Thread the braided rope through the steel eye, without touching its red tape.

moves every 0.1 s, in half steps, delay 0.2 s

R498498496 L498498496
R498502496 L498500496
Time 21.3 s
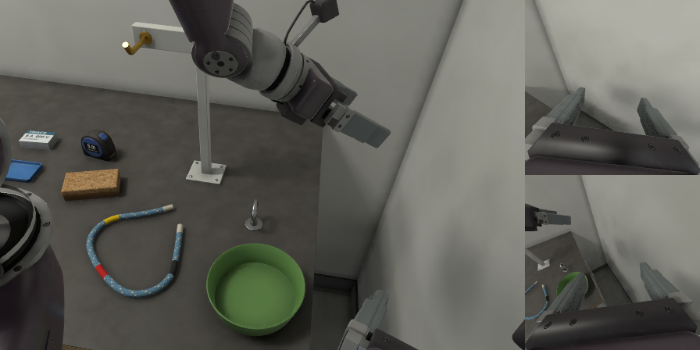C540 R537573285546552572585497448094e476487223 L540575365585550519523497403094e464490326

R499508498e500512500 L497508499e500510500
R497520499e500522500 L497520499e500522500
R497530499e498534501 L499532498e499534498
R499540498e500542500 L499538498e500542500
R498548496e503548501 L498548496e501548502
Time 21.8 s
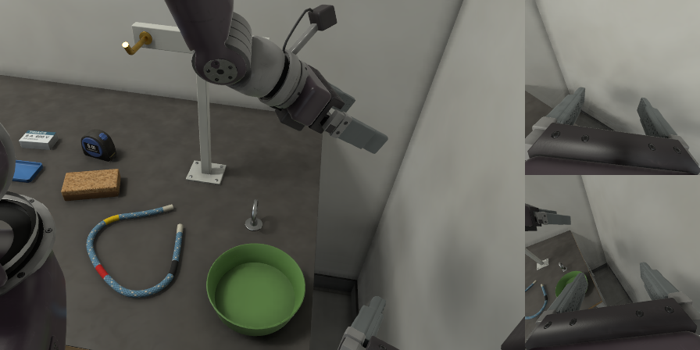C540 R537577285546552572585497448094e476490223 L540579365585550519523497403094e464492326

R498554496e505550502 L498552496e505550504
R498550496e504550503 L499550498e504550503
R497544499e500546500 L499542498e500546500
R497542499e497544499 L497540499e499544498
R496544497e500546500 L496542497e500546500
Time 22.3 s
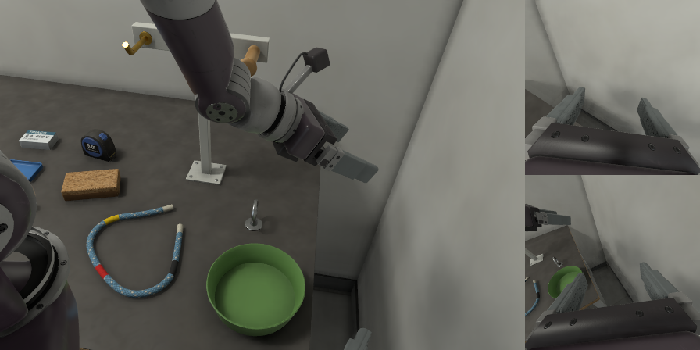C540 R537591285546552572585497448094e477504223 L540594365585550519523497403094e465507326

R498546496e500546500 L498544496e500546500
R499544498e500546500 L499542498e500546500
R499542498e500544500 L499542498e500544500
R499542498e500544500 L499542498e500544500
R498542496e500544500 L498540496e499544498
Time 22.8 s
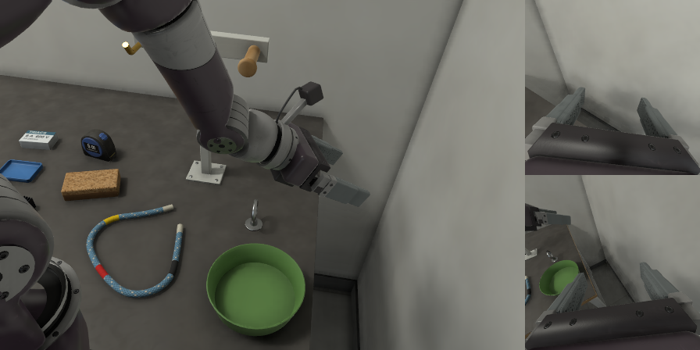C540 R537602285546552572585497448094e477514223 L540604365585550519523497403094e465517326

R498540496e499544498 L497540499e499544498
R497540499e499544498 L497540499e500544500
R497542499e500544500 L499542498e500544500
R499542498e500544500 L498542496e500544500
R499542498e500544500 L498542496e500544500
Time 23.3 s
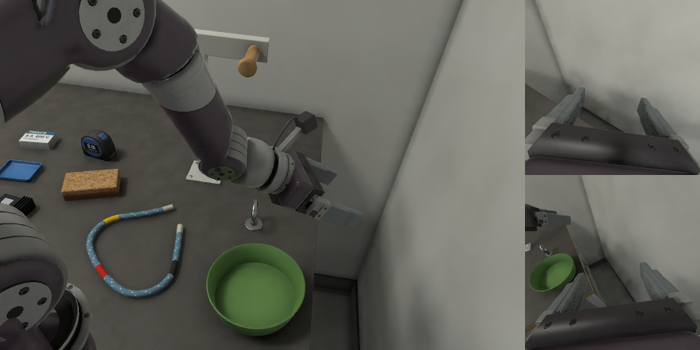C540 R537615285546552572585497448094e477528223 L540617365585550519523497403094e465531326

R498540496e500544500 L499538498e499542498
R498534496e496538497 L499532498e498538496
R499524498e494532497 L497524499e495532496
R497514499 L497514499
hold
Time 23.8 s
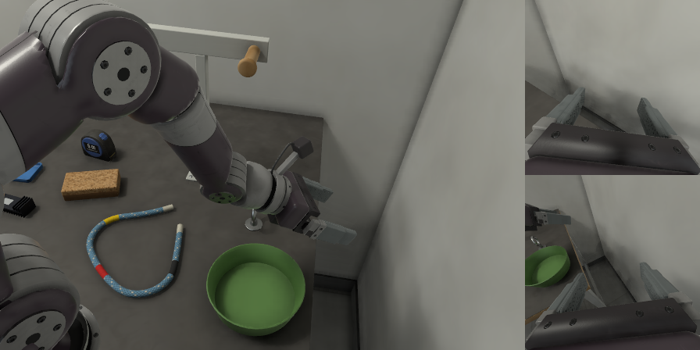C540 R537625285546552572585497448094e476537223 L540627365585550519523497403094e465540326

hold
L498500496
hold
hold
L476500502501500502496
L451502506499498503490
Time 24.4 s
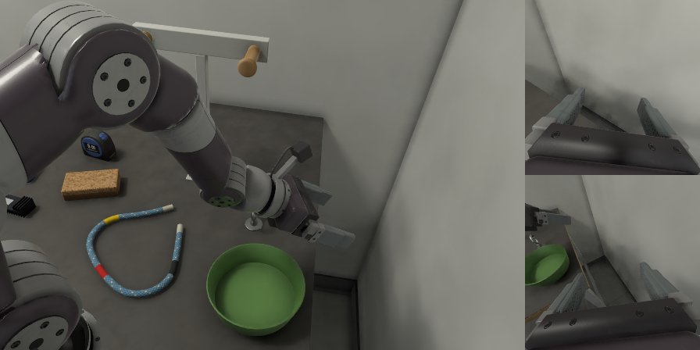C540 R537626285546552572585497448094e476540223 L540628365585550519523497403094e464542326

L426502510498496505500
L410504515498496505493
L398504517499496507500
L391506518499496507492
L390506516498496508500
